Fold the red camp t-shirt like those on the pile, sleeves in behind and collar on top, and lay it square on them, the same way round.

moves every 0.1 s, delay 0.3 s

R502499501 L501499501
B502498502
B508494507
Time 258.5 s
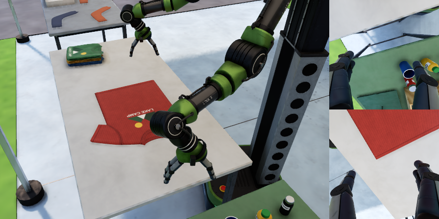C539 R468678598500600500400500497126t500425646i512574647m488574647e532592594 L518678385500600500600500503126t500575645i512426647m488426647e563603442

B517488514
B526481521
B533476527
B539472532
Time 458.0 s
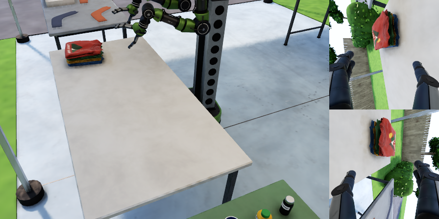C539 R416679729425547453461412475126t500425646i512574647m488574646e530664772 L432679656413547512547588493126t500575645i512426646m488426646e553664663

hold
hold
hold
hold
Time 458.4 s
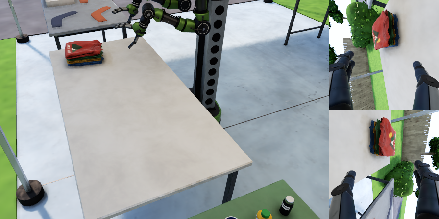C539 R416679729425547453461412475126t500425646i512574647m488574646e530664772 L432679656413547512547588493126t500575645i512426646m488426646e553664663

hold
hold
hold
hold
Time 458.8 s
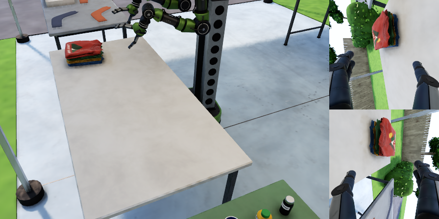C539 R416679729425547453461412475126t500425646i512574647m488574646e530664772 L432679656413547512547588493126t500575645i512426646m488426646e553664663

done
